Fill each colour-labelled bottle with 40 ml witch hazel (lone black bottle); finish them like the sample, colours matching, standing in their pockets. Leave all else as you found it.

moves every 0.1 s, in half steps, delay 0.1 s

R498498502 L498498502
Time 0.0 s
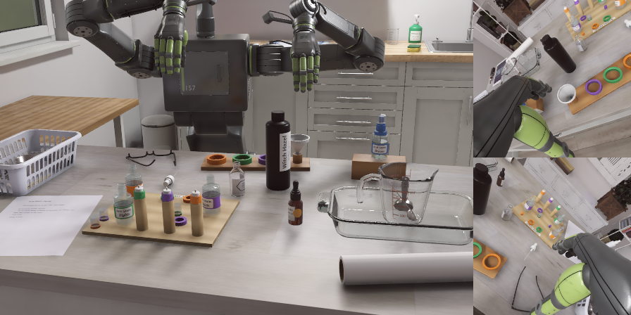C519 R458563619500600500490500401096t515488623i521606624m504606625r487607622l472604602e388534659 L541579627500600501509499600096t515512623i521394624m504394625r487393622l472396602e601569681

R498492502 L498492502
R498480502e500482500 L498480502e500482500
R498464502e500464500 L498462502e500464502
R496452502e500454500 L498450502e500456500
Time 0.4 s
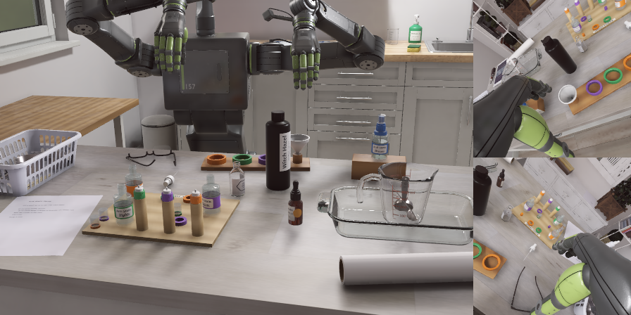C519 R459560619500600500490500400096t515488623i521606624m504606625r487607622l472604602e388532659 L541577626500600501509499600096t515512623i521394624m504394625r487393622l472396602e600567681

R496446502e502452502 L498444502e498454496
R498450502e502456502 L496450502e500456498
R499456504e502460500 L496458502e500460500
R499460504e500462498 L499460504e500462502
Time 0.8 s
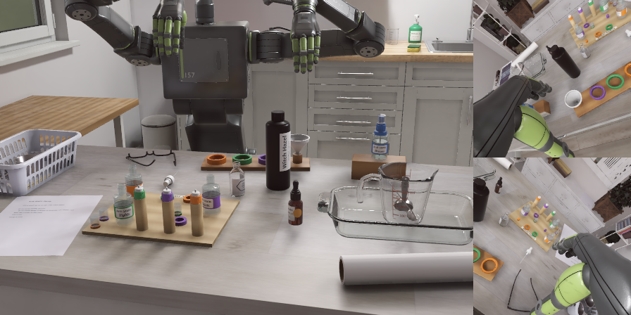C519 R458550618500600500490500401096t515488623i521606624m504606625r487607622l472604602e388522660 L541566626500600501509499600096t515512623i521394624m504394625r487393622l472396602e600557680

R498464502e500462498 L498464502e503462506
R498478502e498470496 L498476502e503470508
hold
hold
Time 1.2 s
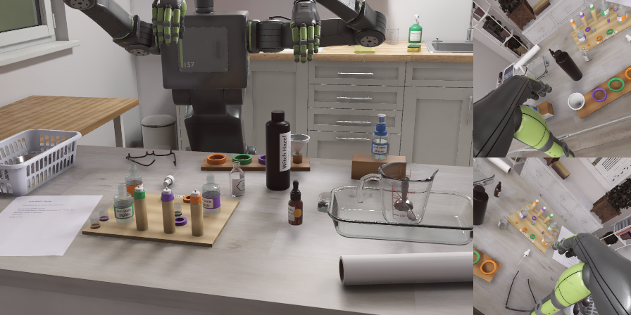C519 R458544619500600500490500401096t515488623i521606624m504606625r487607622l472604602e388514659 L541560626500600501509499600096t515512623i521394624m504394625r487393622l472396602e601550681

hold
hold
hold
hold
R500498504501500496500
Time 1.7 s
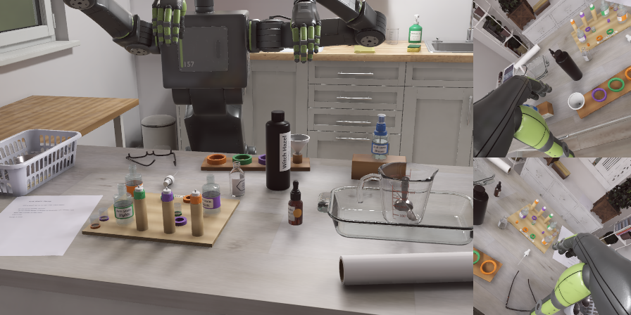C519 R458544619500600500490500401096t515488623i521606624m504606625r487607622l472604602e388514659 L541560627500600501509499600096t515512623i521394624m504394625r487393622l472396602e601549681

R507502509505500489500
R516508514510502483500e494508499
R523512519513504474500e492508499
R529512527518504468500e486512500
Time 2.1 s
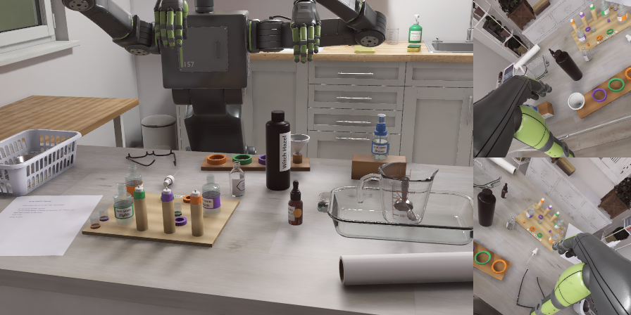C519 R462546620510599505489506401096t515488623i521606624m504606625r487607622l472604602e387515659 L541560626500600501509499600096t515512623i521394624m504394625r487393622l472396602e601550681

R536510534523506461500e484518498
R543506539530510452500e481522496
R548500547538512447500e477524497
R548490550545516442500e476526499
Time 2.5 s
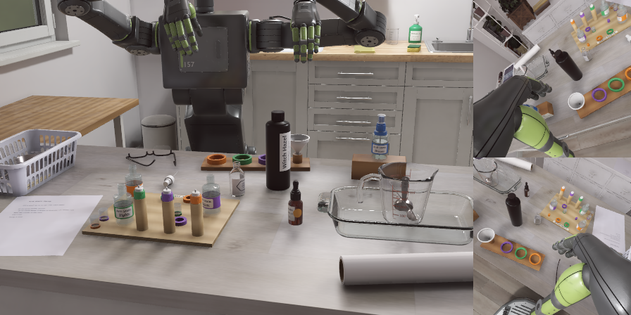C519 R472547628542588522489529405096t515488623i521606624m504606625r487607622l472604602e383519659 L541560626500600501509499600096t515512623i521394624m504394625r487393622l472396602e601550681

R549478554555522439500e474532499
R547462555563526436500e472534499
R541446553572528433500e470536502
R532430544583532433500e466538504
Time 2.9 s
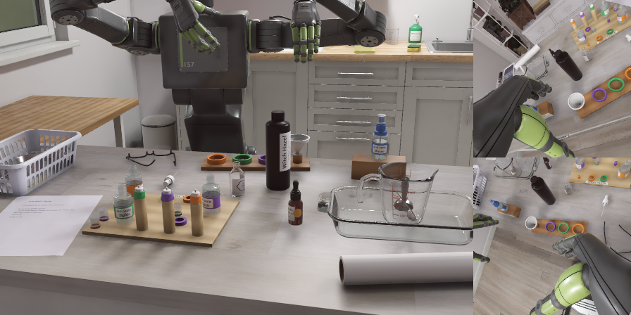C519 R485540640580544541498569428096t515488623i521606624m504606625r487607622l472604602e378525659 L541560626500600501509499600096t515512623i521394624m504394625r487393622l472396602e601550681

R518418530595534434500e466542506
R504406516605534435500e465544508
R489404495615534436500e465542512
R473406475623532437500
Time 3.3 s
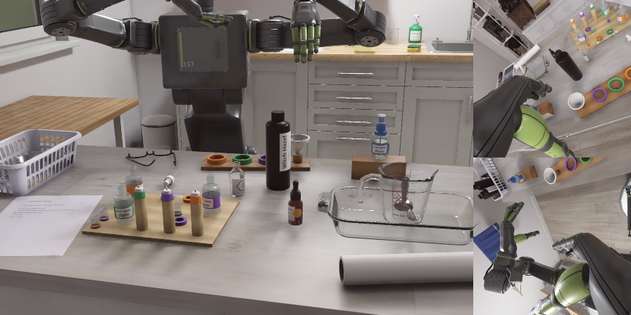C519 R489519644594473523530595488096t515488623i521606624m504606625r487607622l472604602e370533660 L541560626500600501509499600096t515512623i521394624m504394625r487393622l472396602e601550681

R454416455629528438500
R440428435630524440500
R430446422625522438500
R421462413617524439500
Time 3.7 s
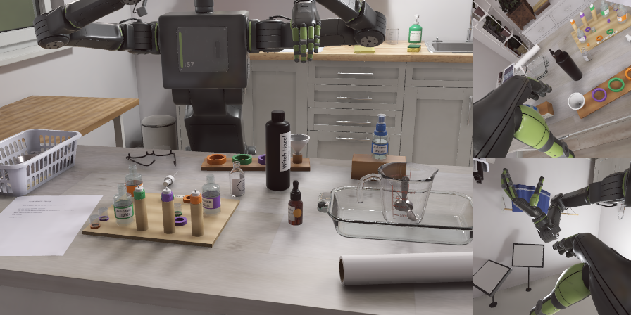C519 R478501630570441459571547552096t515488623i521606624m504606625r487607622l472604602e363543664 L541560627500600501509499600096t515512623i521394624m504394625r487393622l472396602e601550681

R414482410606526443500
R412504410598528446500e476528521
R413528416593530450500e480528519
R414552426590530459500e480524521
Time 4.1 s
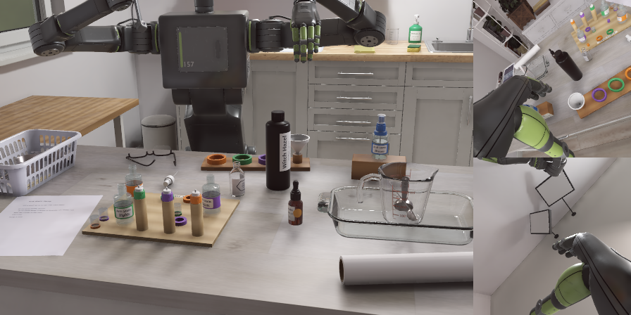C519 R458501609536472411585470543096t515488623i521606624m504606625r487607622l472604602e357549669 L541560627500600501509499600096t515512623i521394624m504394625r487393622l472396602e601550681

R416570442586530463500e482522520
R422586459585530469500e486520518
R431598476583528474500e486518518
R437608496582526478500e488512520
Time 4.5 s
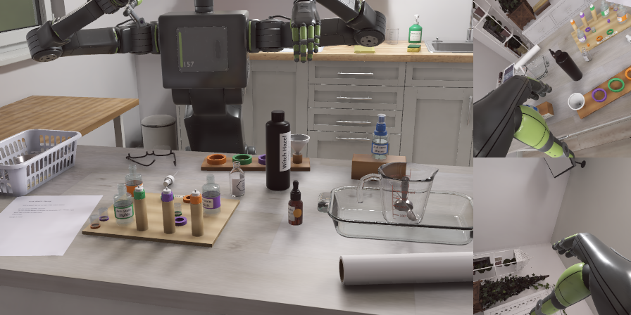C519 R440520596514529405576435492096t515488623i521606624m504606625r487607622l472604602e353553673 L541560626500600501509499600096t515512623i521394624m504394625r487393622l472396602e601549681

R445604515574524483500e486510520
R451606530573522487500e490510517
R459596541569520492500e492510513
R462588551564518496500e492510513
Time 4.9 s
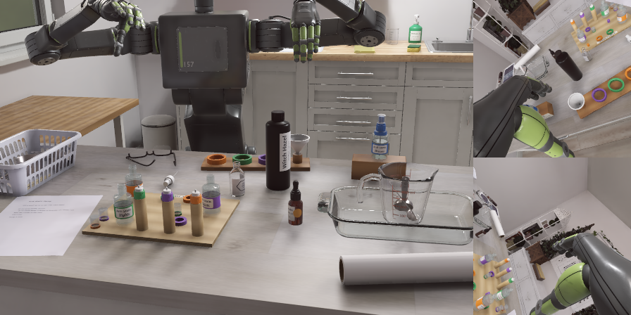C519 R428545601507574433562444444096t515488623i521606624m504606625r487607622l472604602e350557678 L541560627500600501509499600096t515512623i521394624m504394625r487393622l472396602e601549681

R467578558558514499500e492504515
R471566560552512500500e494504513
R475552559546510500500e497504508
R477544557543508503500e495502509
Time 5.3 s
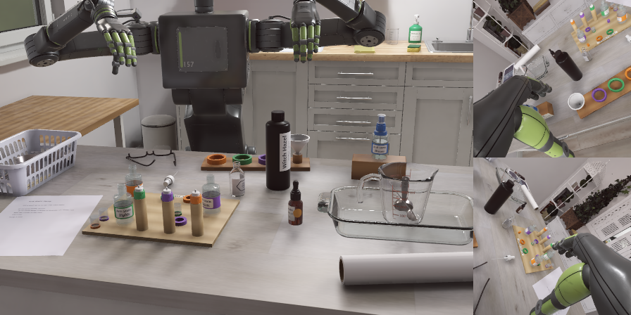C519 R422563615503595470553473420096t515488623i521606624m504606625r487607622l472604602e348558681 L541560627500600501509499600096t515512623i521394624m504394625r487393622l472396602e601549681

R480534551535506504500e495502509
R483526542527506503500e497506506
R486520536523504503500
R491512527516502502500
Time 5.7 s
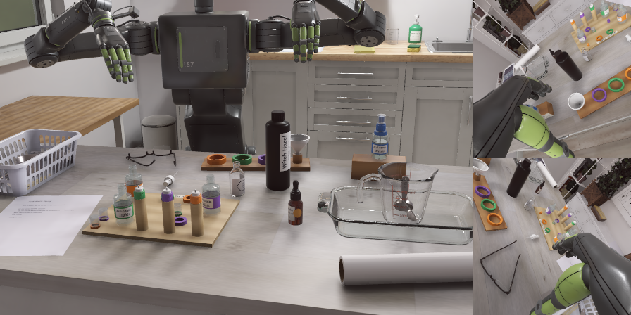C519 R418571626501600494550494413096t515488623i521606624m504606625r487607622l472604602e347559684 L541560627500600501509499600096t515512623i521394624m504394625r487393622l472396602e601550681

R494504515508502501500
R497502508504500501500
hold
R500498502
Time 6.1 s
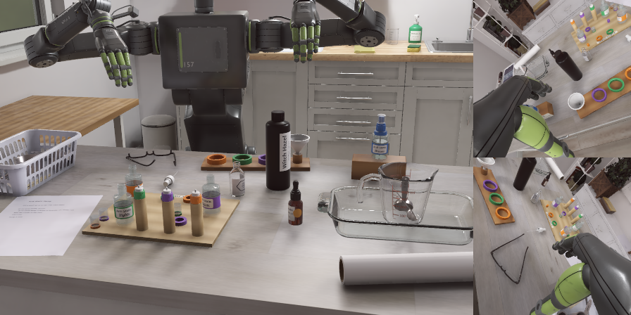C519 R417572629500600500549500413096t515488623i521606624m504606625r487607622l472604602e347559684 L541560626500600501509499600096t515512623i521394624m504394625r487393622l472396602e601550681

hold
hold
hold
hold
R499496504
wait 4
Ri498500500m500487500r500495501
Ri496500500m500461491r500472499l501485506
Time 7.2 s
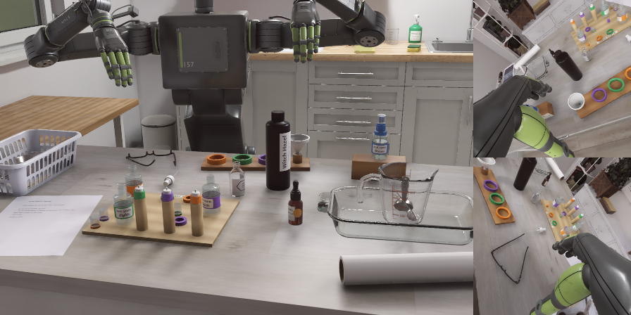C519 R416572629500600500549500413096t515488623i521606624m504606625r487607622l472604602e347559684 L541560626500600501509499600096t515512623i521394624m504394625r487393622l472396602e601550681

Ri495500500m501443468r501440477l505454502
Rm502453454r502441452l507437478
Ri498500500m502476459r505465447l506452454
Rr502492467l504480458
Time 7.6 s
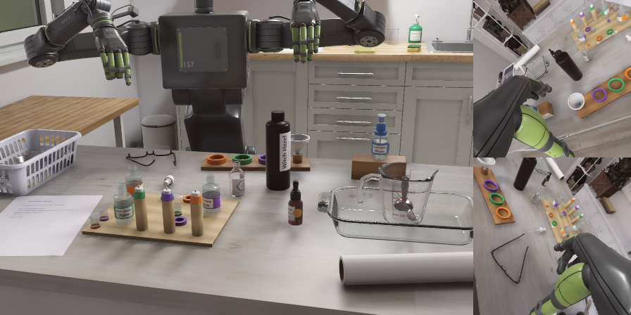C519 R416572629500600500549500413074t515488623i516605624m505549596r488548600l474558604e347559684 L541560626500600501509499600096t515512623i521394624m504394625r487393622l472396602e601550681

Rl501499479
Rm500500498r500501497l500501493
Rl500501497
Rr500500499l501500498 Li501500500r500505501
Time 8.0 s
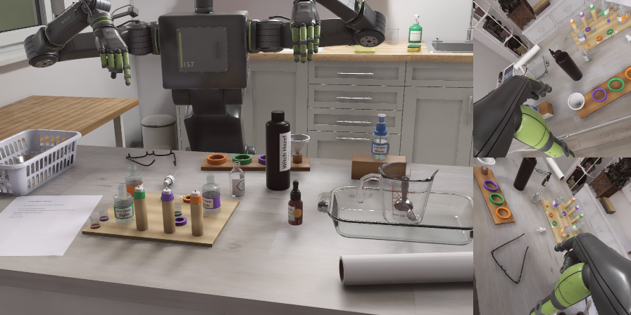C519 R416572629500600500549500413071t515488623i516605624m506543575r490540567l478538563e347559684 L541560626500600501509499600096t515512623i521394624m504394625r487393622l472396602e601550681

Rl501500499 Lm501500500r500528499l501515506
Li502500500m502500500r501560478l505546502
Lr502559452l507563478
Lr504535447l506548454
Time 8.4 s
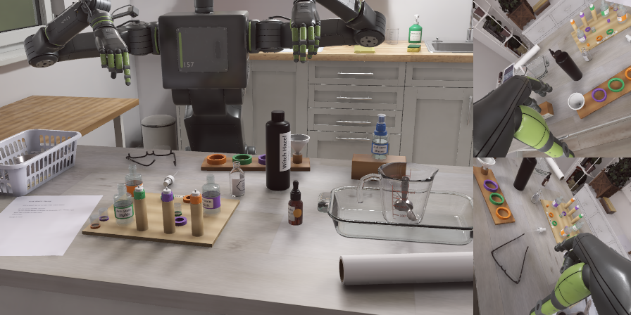C519 R416572629500600500549500413071t515488623i516606624m506543574r490540566l479539560e347559684 L541560626500600501509499600096t515512623i523395624m505394625r486440612l474428609e601550681

Ll503520458
Lr500500488l500500479
Lr500500497l500498494
Ll500499497 B500499501
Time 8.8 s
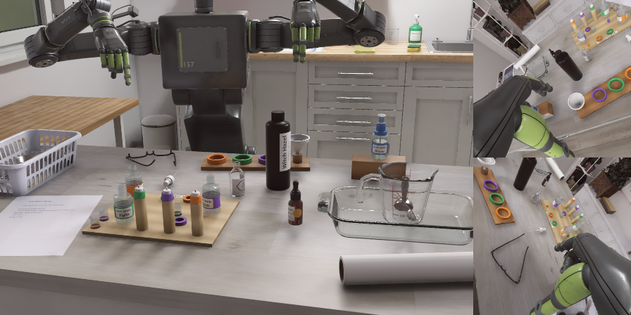C519 R416572629500600500549500413071t515488623i516606624m506543574r490540566l479539560e347559684 L541560626500600501509499600096t515512623i523394624m506394625r490460567l478461563e601550681

Ll501500498 B500497507
B499493516
Ll501500499 B498488526
B498484535
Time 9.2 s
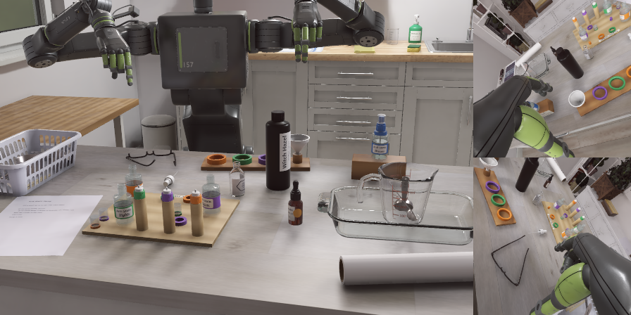C519 R418572627500600500552501415071t515488623i516606624m506543574r490540566l479539560e346559681 L542560629500600501506499600096t515512623i523394624m506394625r490460566l479461560e600550684

B498480543
B498476551
B497473558
B497470565
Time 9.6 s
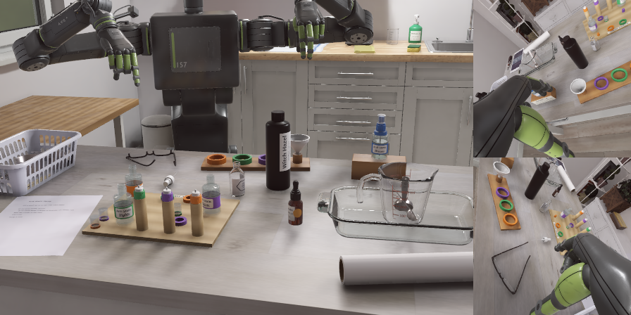C519 R422572623500600500564500423071t515488623i516606624m506543574r490540566l479539560e344559668 L545560641500600501492499600096t515512623i523394624m506394625r490460566l479461560e596550702

R498498502 B497468569
B498466574
B498464578
B497463579
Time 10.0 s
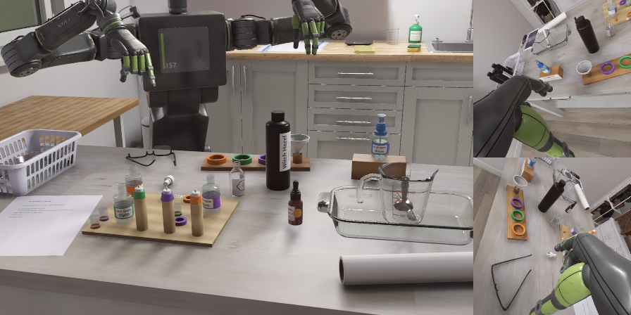C519 R432572616500600500579500438071t515488623i516606624m506543574r490540566l479539560e345559643 L547560661499600501471499596096t515512623i523394624m506394625r490460566l479461560e584550731

B497462581
B497463580
B497464579
B498465577
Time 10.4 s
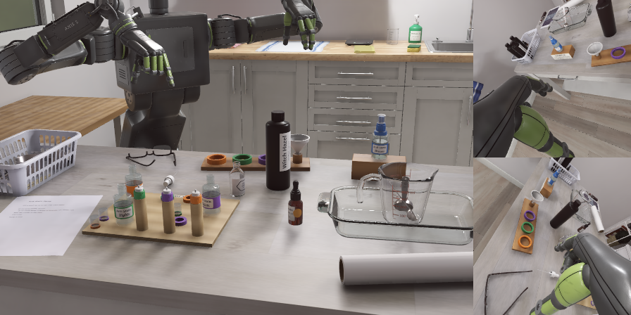C519 R441572612500600500590500457071t515488623i516606624m506543574r490540566l479539560e353559617 L545560680499600501451499587096t515512623i523394624m506394625r490460566l479461560e563550759

B498466574
B497468568
B497471563
B498474557
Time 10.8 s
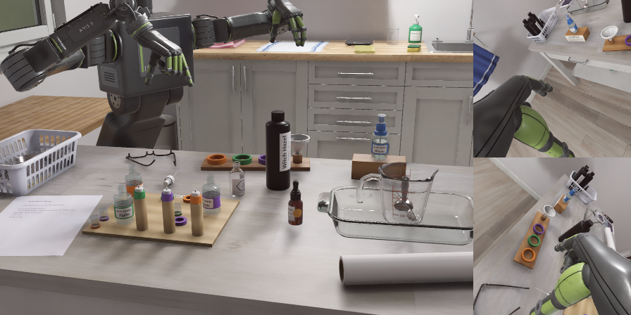C519 R454572609500600500598500480071t515488623i516606624m506543574r490540566l479539560e365559595 L537560701499600500431499572096t515512623i523394624m506394625r490460566l479461560e538550781

B498477550
B498480542
B498484534
B498489525
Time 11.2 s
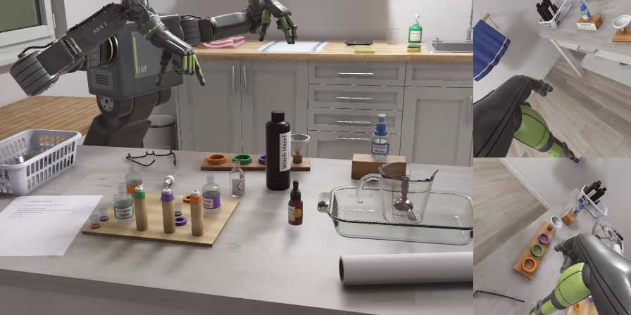C519 R461572609500600500600500495071t515488623i516606624m506543574r490540566l479539560e376559581 L530560712499600500421499561096t515512623i523394624m506394625r490460566l479461560e518550792

B499493515
hold
hold
hold
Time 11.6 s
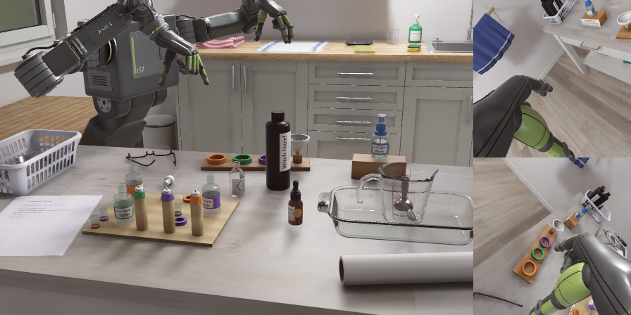C519 R463572609500600500600500499071t515488623i516606624m506543574r490540566l479539560e381559577 L528560715499600500419499558096t515512623i523394624m506394625r490460566l479461560e511550794

hold
hold
hold
R495502489500502500500t500511501i500489501 L497502488500506500500t500489501i501515501m500512500
